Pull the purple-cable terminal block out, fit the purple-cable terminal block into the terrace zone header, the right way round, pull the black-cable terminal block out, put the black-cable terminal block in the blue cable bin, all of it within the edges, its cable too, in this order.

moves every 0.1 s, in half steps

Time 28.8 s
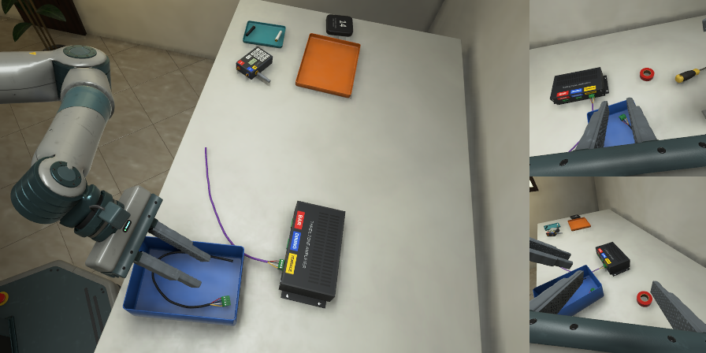C560 R490646246555551567570516430128e406595132 L482658294570569480472500404034e416639386

L496490502
hold
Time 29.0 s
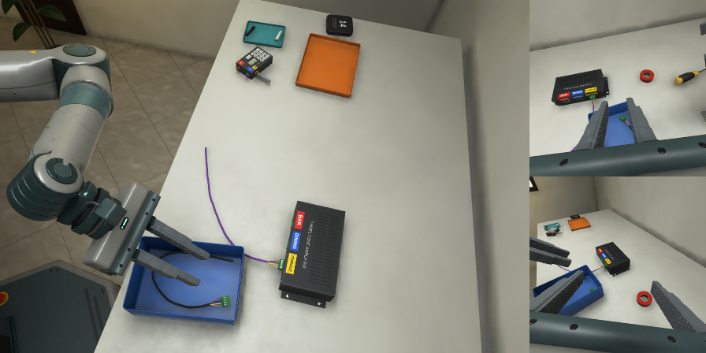C560 R490646246555551567570516430128e406595132 L482657294570568480473500404034e416639386

hold
hold
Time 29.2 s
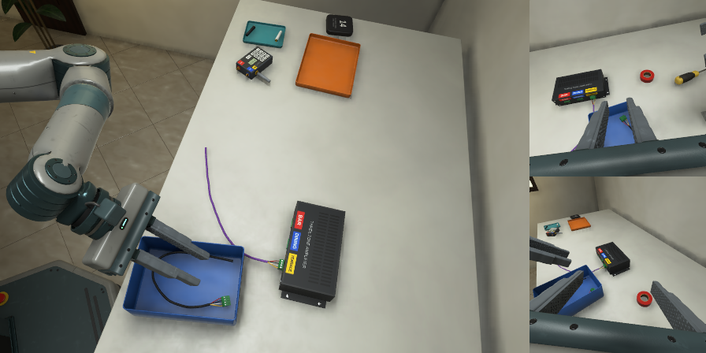C560 R490646246555551567570516430128e406595132 L482657294570568480473500404034e416639386

hold
hold
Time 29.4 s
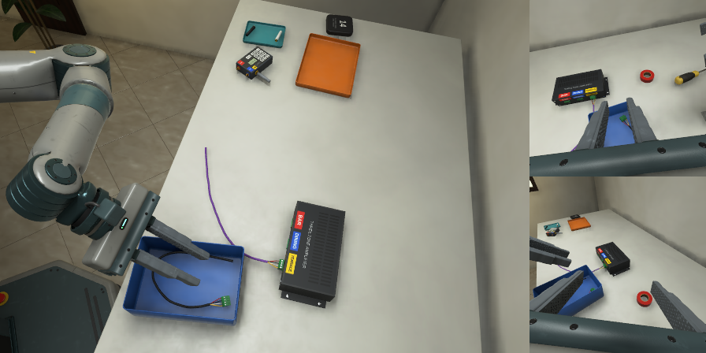C560 R490646246555551567570516430128e406595132 L482657294570568480473500404034e416639386

hold
hold
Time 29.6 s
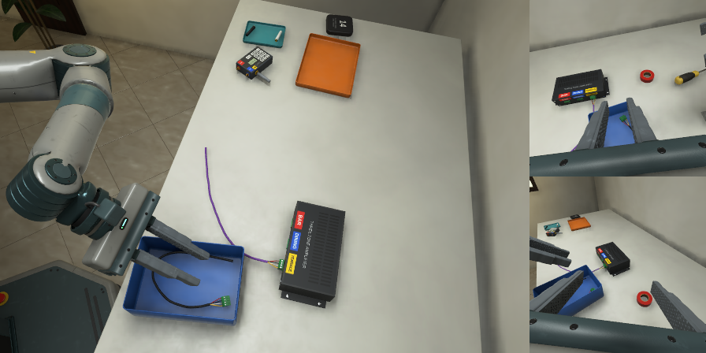C560 R490646246555551567570516430128e406595132 L482657294570568480473500404034e416639386

hold
hold
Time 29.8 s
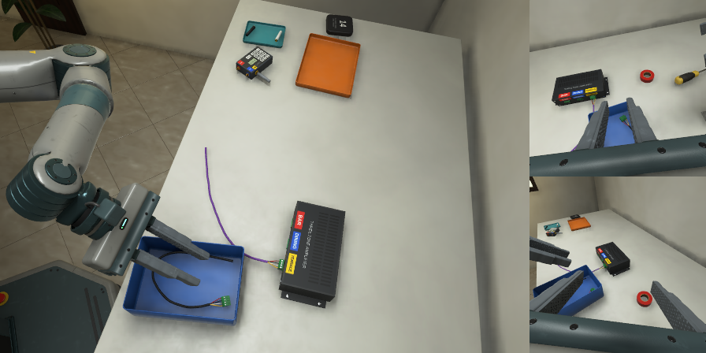C560 R490646246555551567570516430128e406595132 L482657294570568480473500404034e416639386

done
